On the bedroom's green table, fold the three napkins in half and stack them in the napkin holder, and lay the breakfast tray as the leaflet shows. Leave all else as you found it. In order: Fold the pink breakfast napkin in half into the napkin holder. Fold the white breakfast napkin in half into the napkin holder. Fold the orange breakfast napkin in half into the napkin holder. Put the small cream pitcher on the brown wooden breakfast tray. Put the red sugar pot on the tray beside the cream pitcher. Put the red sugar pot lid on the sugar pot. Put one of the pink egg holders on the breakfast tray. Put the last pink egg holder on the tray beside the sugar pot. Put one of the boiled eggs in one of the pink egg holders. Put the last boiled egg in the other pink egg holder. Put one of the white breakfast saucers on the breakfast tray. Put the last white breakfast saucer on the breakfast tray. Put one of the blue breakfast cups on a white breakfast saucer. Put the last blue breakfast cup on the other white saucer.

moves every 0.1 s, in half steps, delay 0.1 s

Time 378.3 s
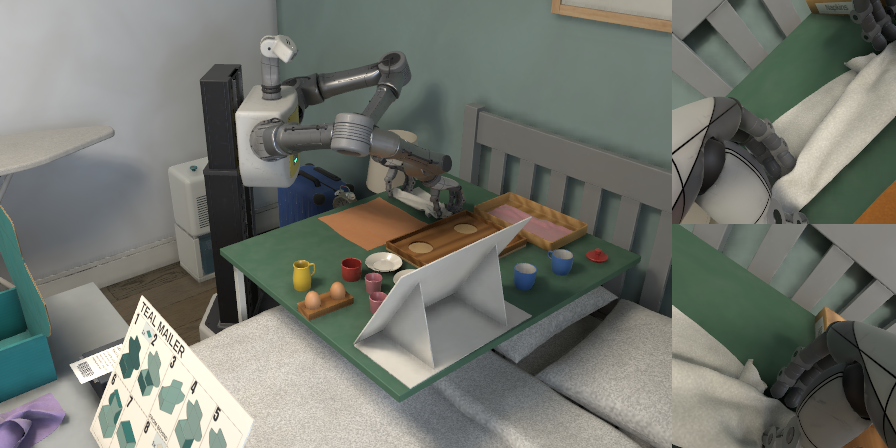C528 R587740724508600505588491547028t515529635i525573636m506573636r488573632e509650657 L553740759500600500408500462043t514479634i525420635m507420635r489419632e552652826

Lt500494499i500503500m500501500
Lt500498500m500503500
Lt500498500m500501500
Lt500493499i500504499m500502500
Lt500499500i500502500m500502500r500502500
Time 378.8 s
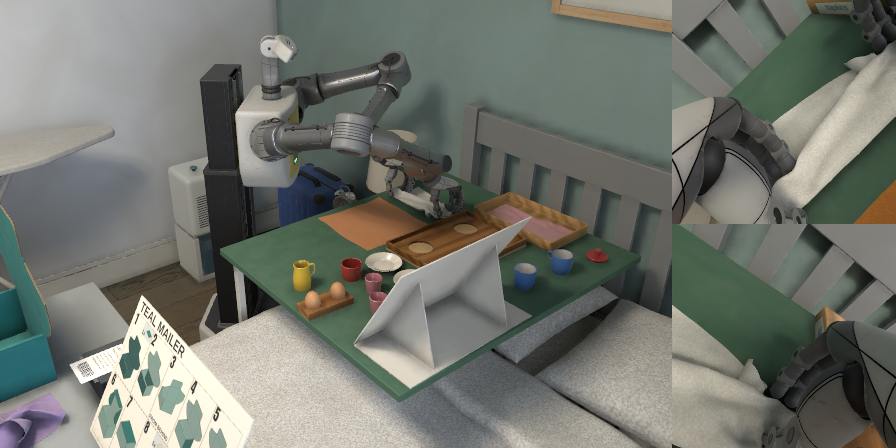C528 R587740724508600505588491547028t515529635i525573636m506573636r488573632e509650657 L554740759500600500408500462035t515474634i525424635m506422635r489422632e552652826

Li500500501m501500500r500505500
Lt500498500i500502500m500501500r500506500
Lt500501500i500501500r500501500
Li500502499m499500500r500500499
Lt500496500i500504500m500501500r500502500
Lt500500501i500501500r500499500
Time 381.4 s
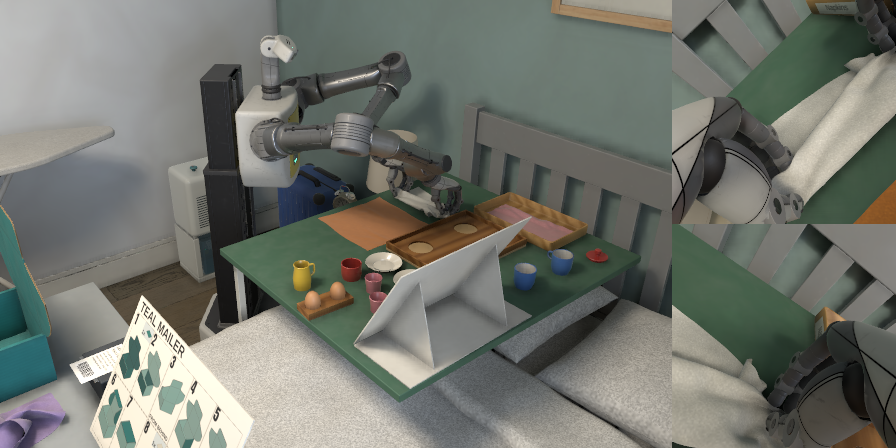C528 R587740724508600505588491547007t517540633i524562635m506565634r489560631e509650657 L554740759500600500408500462010t517460633i525435635m506432635r489436631e552652826

Rt500505499i500497499m500498500 Lt500502502i500502501m500504501
Rt501510497i499495498m500497499 Lt500499500i500502499m501500500r500504500
Rt500509497 Lt501492498i499506498m500502499r500505500
Rt500506498i499497499r500499500 Lt500498500i500502500m500503500r500502500
Rt499504499m500499500 Lt500498501i500503501m500504501r500503500
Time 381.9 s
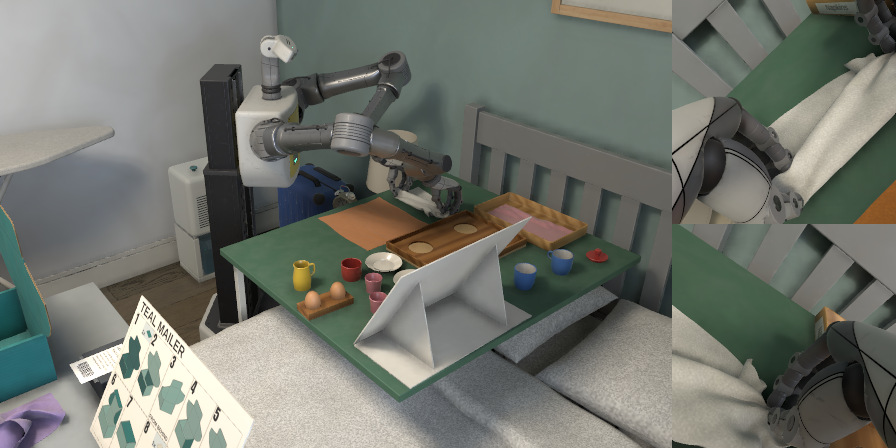C528 R587740724508600505588491547000t518547631i524559633m506562634r489559631e509650657 L554740759500600500408500462006t517459633i524438635m507435635r489439632e552652826

Rt499503499 Li501503500m500504500r500505500
Rt499503499m500499500 Lt500497501i500505500m500506500
Rt499503499i500497500m500498500 Lt501495500i500505500m500506500r500506500
Rt499503499 Lt501495500i500505500m500505500r500505500
Rt499503499r500499500 Lt501494500i500506499m500506500
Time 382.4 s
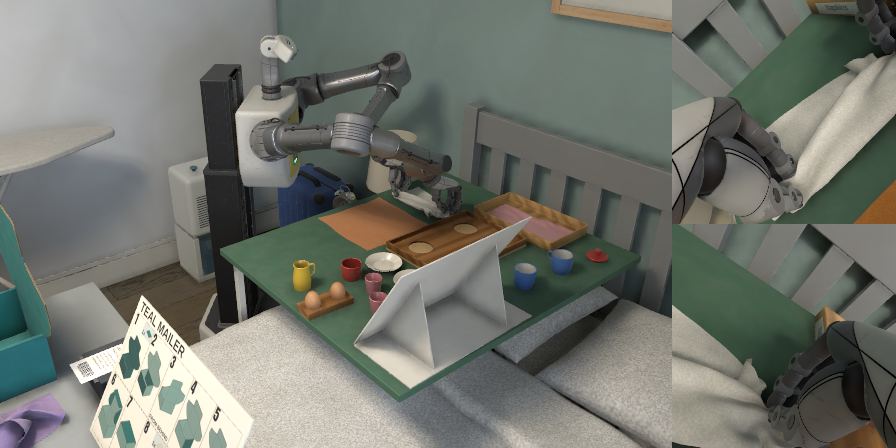C528 R587740724508600505588491547000t518548631i524558634m506561634r489558631e509650657 L554740759500600500408500462000t517457635i525443636m507443636r489446632e552652826

Rt500504499i499496499m500498500 Lt501493499m500506499
Rt500505498m500498499r500499500 Lt501492497i499505498m500503498
Rt500505498r500499500 Lt502485495i497509497m499505497
Rt500505498i500496498m500498499r500499500 Lt502481494i497511496m499506497
Rt500505499 Lt502481494
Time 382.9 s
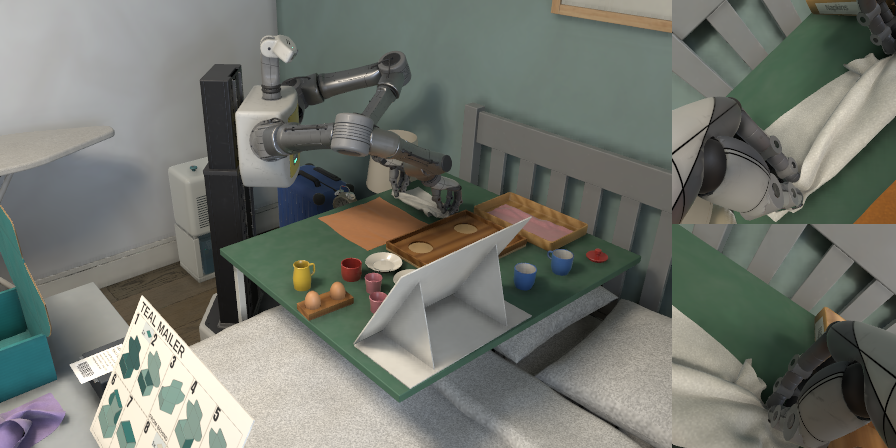C528 R587740724508600505588491547000t518548632i524558634m506561634r489557631e509650657 L554740759500600500408500462000t517457636i526444636m507445636r489448632e552652826

Rt500505499 Lt502481494
Rt500505499i499496499 Lt502481494
Rt500505498r500499500 Lt502481494
Rt500505498m500497500 Lt502481494
Rt500505498i499494498m500497499 Lt502481494m499507497
Rt500506498 Lt502481494
Rt500506498r500499500 Lt502481494
Rt500506498 Lt502481494
R497494503t500506498 L499494502t502481494
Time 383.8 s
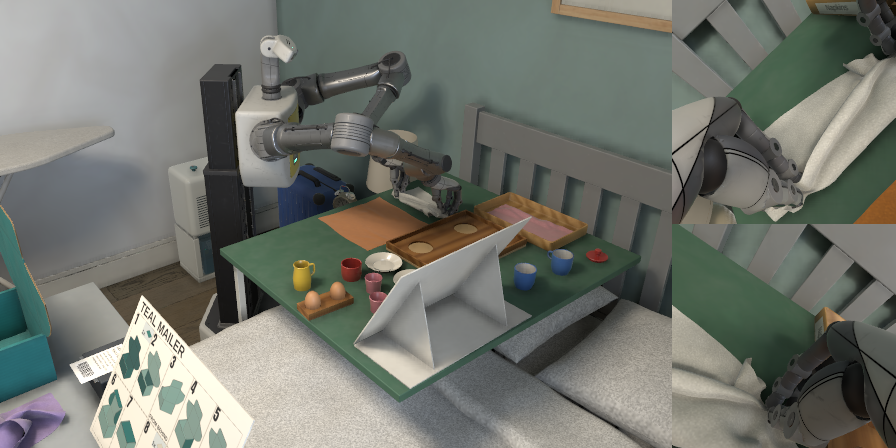C528 R587740724508600505588491546000t518548632i525558635m506560635r489555631e509650657 L554740759500600500408500462000t517456636i526445636m506445637r489448632e552652826

R499488504501502498500t500506498 L501488504501500498500t502481494
R499478504501504496500t500506497 L503478505t502481494
R499468504502504494500t500506497 L502468507501500496500t502481494
R499456504502504492500t500506497 L504456507501502496500t502481494
R501450504502506492500t500506498 L506448508503504495500t502481494
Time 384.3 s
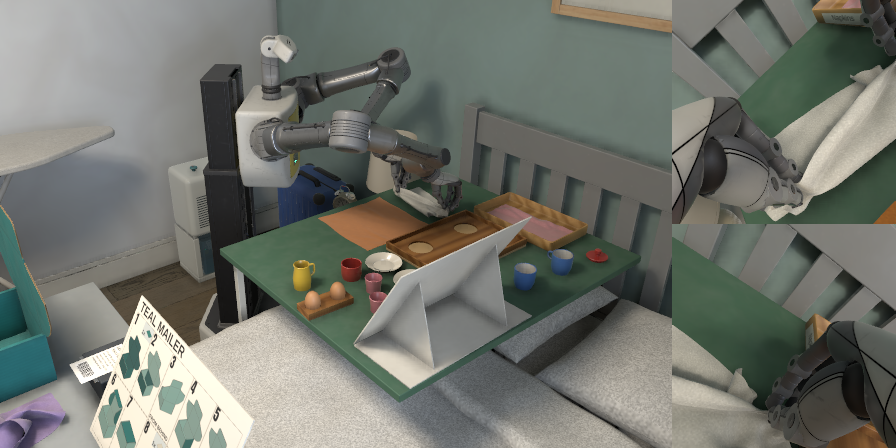C528 R588734724512599506589487544000t518548632i525558635m506559634r489555631e506646656 L555734760502600500407502462000t517456636i526445636m506445637r489448632e551647828

R503444505504508491500t500506498e485476500 L508444508503502495500t502481493
R503444505504506491500t500507498 L510444509503502495500t502481493
R502444507503506490500t500507498 L512446509502502494500t502481494e487462517
R506446508502506492500t500506498 L513446512501502496500t502481494
R508446508504504493500t500506498 L515446514501502496500t502481494
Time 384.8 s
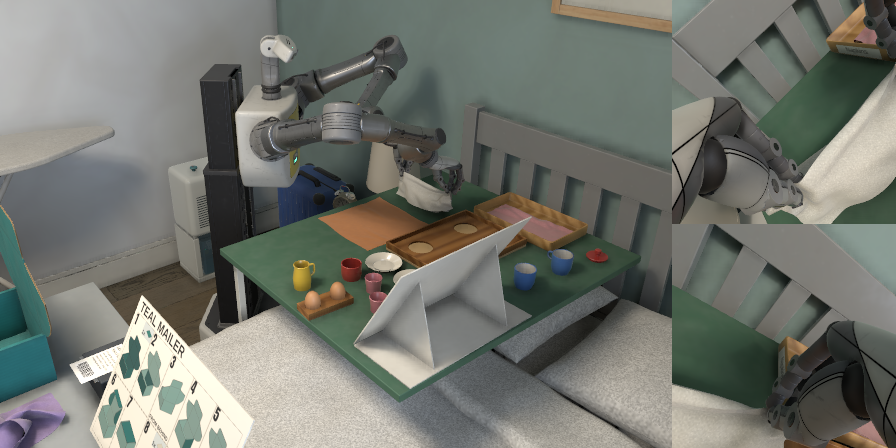C528 R590719725520598508590478538000t518548632i525558635m506559634r489555631e501640655 L558719762507600502407507464000t517456636i526445636m506445637r489448632e548637832

R510448511504502493500t500506497 L517448515501504496500t502481494
R512448511502502492500t500506497 L519450515501504496500t502481494
R513450512502504494500t500506498 L519448515501502496500t502481494
R513448512502504494500t500506498 L518448517501502496500t502481494
R513448512502502494500t500506498 L518450517501502496500t502481494
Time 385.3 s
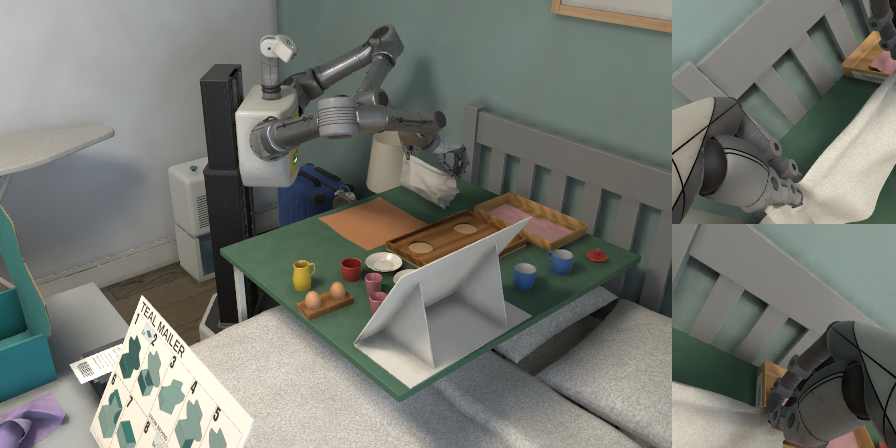C528 R594706728526596510590472534000t518548632i525558635m506559634r489555631e499637656 L564706766510599503406510467000t517456636i526445636m506445637r489448632e545630840

R513450512502502494500t500506498e503484513 L521450516502502494500t502481494
R513450514502502494500t500506498 L519450515t502481494
R510458511502502494500t500506498 L515456514501502496500t502481493
R508466508502502494500t500506498 L512466511t502481493e490484514
R505478505501502496500t500506498 L508476508501502498500t502481494i496511496
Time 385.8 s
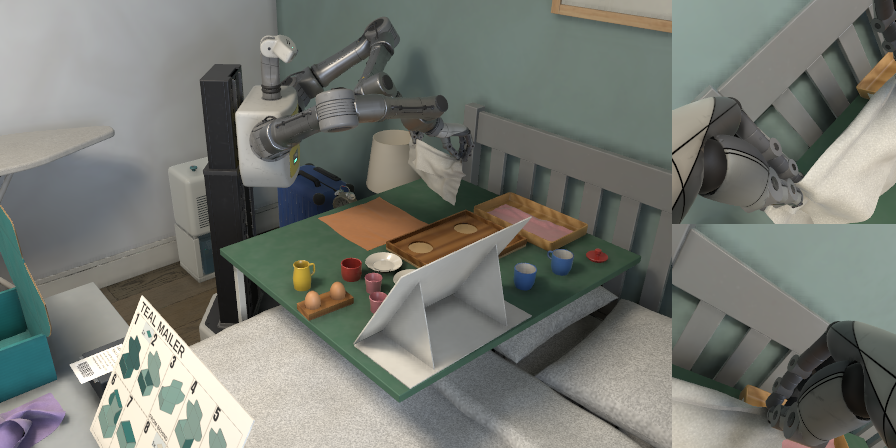C528 R597694730531594511589467532000t518548632i525558635m506559634r489555631e499633658 L569694769513599504406514469000t517457636i526445636m506445637r489448632e541625846

R501484504t500506498 L505486505t502481494
Rt500506497 L501494504t502481494
Rt500506497 Lt502481494
Rt500506498 Lt502481494
Rt500506498 Lt502481494
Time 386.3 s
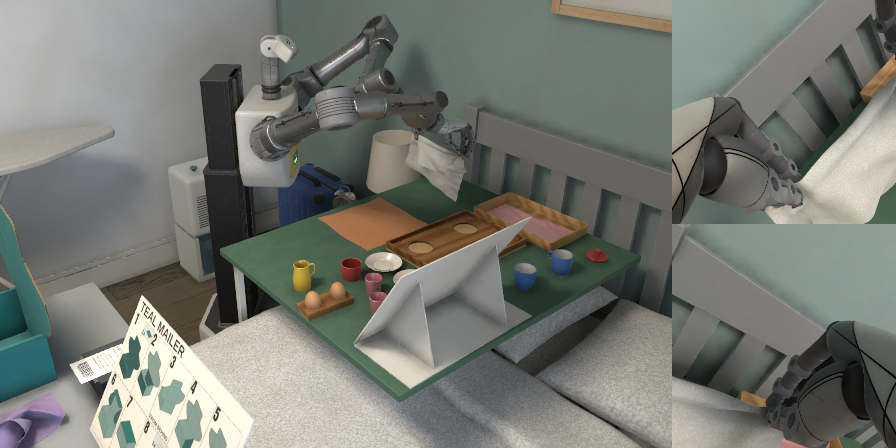C528 R598693730532594511589466532000t518548632i525558635m506559634r489555631e499633658 L570692770513599504406514469000t517456636i525445636m506445637r489448632e541624847

Rt500507498 Lt502481494
R499498504t500506498 Lt502481494
Rt500506498 Lt502481494
Rt500506497 Lt502481493
R498498501t500506497 Lt502481493
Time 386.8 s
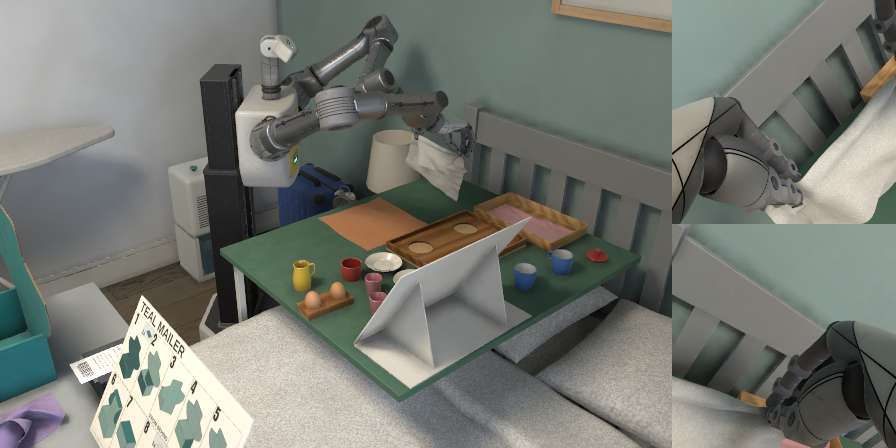C528 R598693731532594511589466532000t518548632i525558635m506559634r489555631e499633658 L570692770513599504406514469000t517456636i525445636m506445637r489448632e541624847

Rt500506498 Lt502481494
Rt500506498 Lt502481494
Rt500507498 Lt502481494
Rt500506498 Lt502481494
Rt500506498 Lt502481494
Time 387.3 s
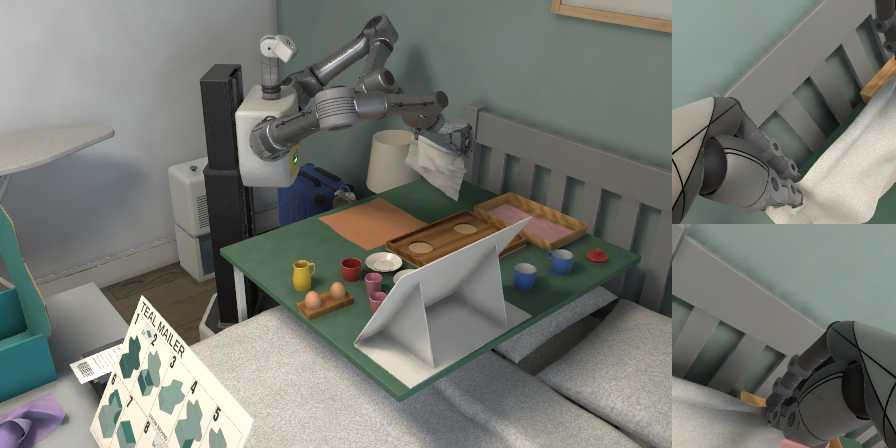C528 R598693731532594511589466532000t518548632i525558635m506559634r489555631e499633658 L570692770513599504406514469000t517456636i525445636m506446637r489448632e541624847

Rt500506497 Lt502481494
Rt500506497 Lt502481494
Rt500506498 Lt502481494
Rt500506498 Lt502481494
Rt500507498 Lt502481494
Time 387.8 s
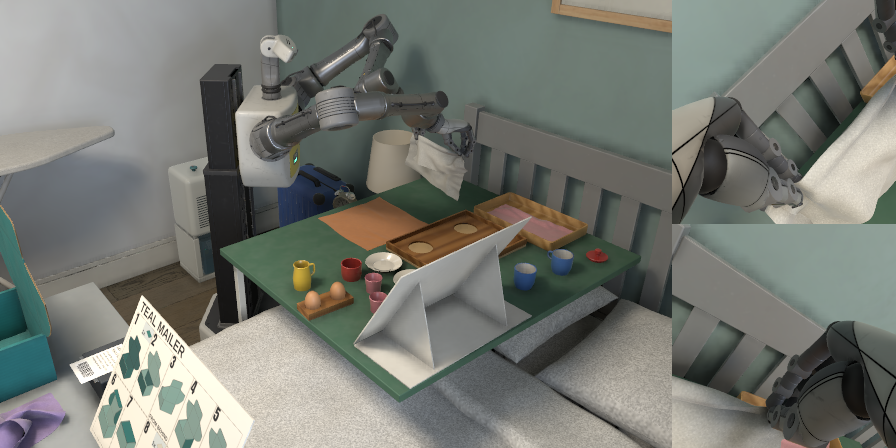C528 R598693731532594511589466532000t518548632i525558635m506559634r489555631e499633658 L570692770513599504406514469000t517456636i525445636m506445637r489448632e541624847

Rt500506498 Lt502481494
Rt500506498 Lt502481494
Rt500506498 Lt502481494
Rt500506498 Lt502481493
Rt500506497 Lt502481493
Rt500506497 Lt502481494
Rt500506498 Lt502481494
Rt500506498 Lt502481494
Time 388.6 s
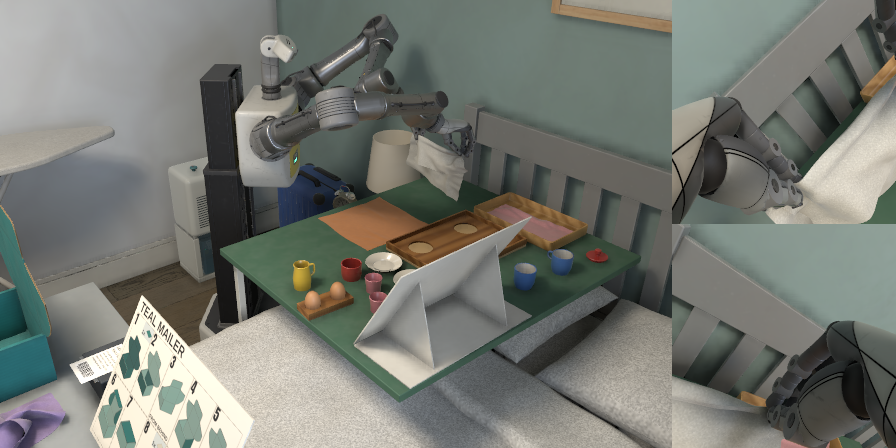C528 R598693731532594511589466532000t518548632i525558635m506559634r489555631e499633658 L570692770513599504406514469000t517456636i525445636m506446637r489448632e541624847

Rt500507498 Lt502481494
Rt500506498 Lt502481494
Rt500506498 Lt502481494
Rt500506497 Lt502481494
Rt500506497 Lt502481494
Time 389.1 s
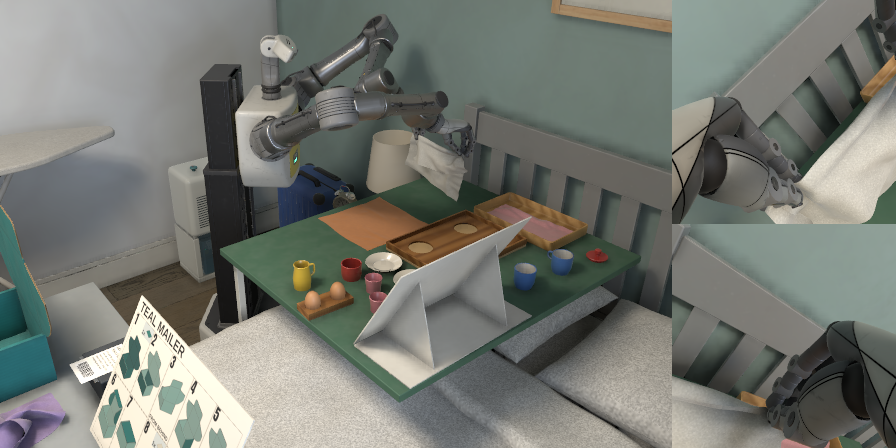C528 R598693731532594511589466532000t518548632i525558635m506559634r489555631e499633658 L570692770513599504406514469000t517456636i525445636m506445637r489448632e541624847

Rt500506498 Lt502481494
Rt500506498 Lt502481494
Rt500507498 Lt502481494
Rt500507498 Lt502481494
Rt500506498 Lt502481494
Rt500506497m500497499 Lt502481493
Rt500506497i499494498 Lt502481493
Rt500507497 Lt502481494
Rt500507498 Lt502481494
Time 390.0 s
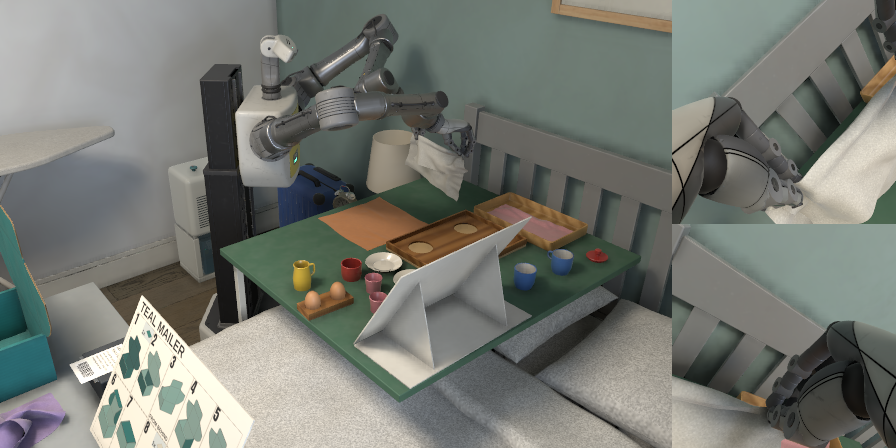C528 R598693731532594511589466532000t518547632i525557635m506559634r489555631e499633658 L570692770513599504406514469000t517457636i525445636m506446637r489448632e541624847

Rt500507498 Lt502481494
Rt500507498 Lt502481494
Rt500507497 Lt502481494
Rt500507497r500499500 Lt502481494
Rt500507497 Lt502481494
Rt500507498 Lt502481494
